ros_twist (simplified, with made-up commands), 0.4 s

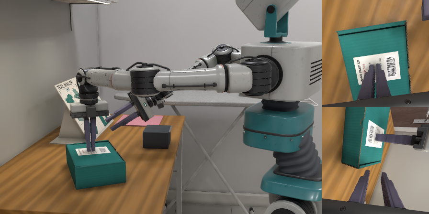R 638 196 140, 50 72 -47, 27 39 88, 30. L 610 339 87, 0 0 -100, -58 -81 0, 5. Base. Camera -325 1269 519, 55 -81 -21, -83 -56 0

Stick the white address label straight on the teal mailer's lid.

right_twist: {linear: {x: 0.078, y: -0.062, z: 0.037}, angular: {x: -0.16, y: 0.11, z: -0.01}}
right_gripper: {position: 0.030}
left_twist: {linear: {x: -0.004, y: -0.003, z: -0.008}, angular: {x: 0.00, y: 0.00, z: 0.00}}
left_gripper: {position: 0.007}
cmd_vel: {linear: {x: 0.000, y: 0.000}, angular: {z: 0.000}}
